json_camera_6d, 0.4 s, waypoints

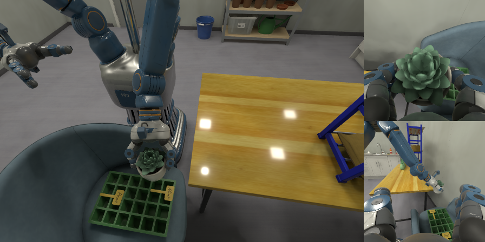R -375 -162 459, 95 27 -16, -31 76 -56, 115, tips 0 -72 116, 15 70 117, -15 70 117. L -85 113 467, 3 100 5, -100 3 2, 74, tips 0 49 116, 15 -48 117, -15 -48 117. Camera 1292, -3 -62 -78
{"right": {"position": [-0.375, -0.162, 0.459], "rotation": [0.031, -0.585, -0.810, -0.313, 0.764, -0.564], "gripper": 0.115, "thumb": [0.000, -0.072, 0.116], "index": [0.015, 0.070, 0.117], "middle": [-0.015, 0.070, 0.117]}, "left": {"position": [-0.085, 0.113, 0.467], "rotation": [-0.017, 0.055, -0.998, -1.000, 0.025, 0.018], "gripper": 0.074, "thumb": [0.000, 0.049, 0.116], "index": [0.015, -0.048, 0.117], "middle": [-0.015, -0.048, 0.117]}}

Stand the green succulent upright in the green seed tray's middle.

{"right": {"position": [-0.375, -0.163, 0.459], "rotation": [0.031, -0.585, -0.810, -0.313, 0.764, -0.564], "gripper": 0.115, "thumb": [0.000, -0.072, 0.116], "index": [0.015, 0.070, 0.117], "middle": [-0.015, 0.070, 0.117]}, "left": {"position": [-0.163, 0.154, 0.497], "rotation": [-0.138, 0.045, -0.989, -0.983, -0.124, 0.132], "gripper": 0.059, "thumb": [0.000, 0.031, 0.113], "index": [0.015, -0.032, 0.116], "middle": [-0.014, -0.032, 0.115]}}
